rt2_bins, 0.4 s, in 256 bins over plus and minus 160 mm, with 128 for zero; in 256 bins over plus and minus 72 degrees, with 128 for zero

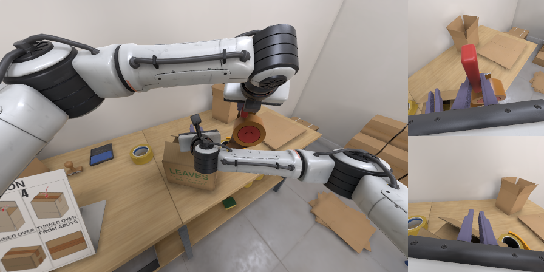R 622 75 254, 92 23 -31, 24 -97 0, 14. L 571 -100 381, 75 -10 -66, -14 -99 0, 22. Base. Camera 156 5 589, 78 5 -63, 7 -100 0

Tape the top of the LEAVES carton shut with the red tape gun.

0 127 128 121 128 128 128 226 127 127 122 128 128 128 255 128 128 128
